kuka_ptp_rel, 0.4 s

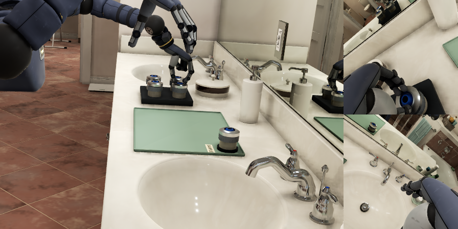R joints 84 88 -39 120 -92 102 -141, 387 -420 336, 0 0 -100, 98 -20 0, 96, tips 15 -12 123, 21 106 124, 4 106 125, -13 107 122, -28 104 102. L joints 96 60 -105 101 60 -56 57, 604 307 90, 2 0 -100, -100 -7 -2, 23, tips 15 -27 124, 23 -65 125, 6 -65 125, -10 -40 66, -22 -39 59. Torso joints 713. Base. Camera 201 -1426 497, 21 93 -29, 98 -19 8

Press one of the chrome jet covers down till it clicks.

R: PTP_REL {A1 0.10, A2 0.52, A3 0.11, A4 0.22, A5 0.40, A6 -0.14, A7 -0.08}
L: PTP_REL {A1 1.60, A2 0.75, A3 0.98, A4 1.28, A5 1.40, A6 -2.04, A7 -0.88}
L: GRIP(27.5)
L: SET_thumb({thumb_x 0.4, thumb_y 0.8, thumb_z -0.1})
L: SET_index({index_x 0.3, index_y -2.7, index_z 0.3})
L: SET_middle({middle_x 0.5, middle_y -3.8, middle_z 0.4})
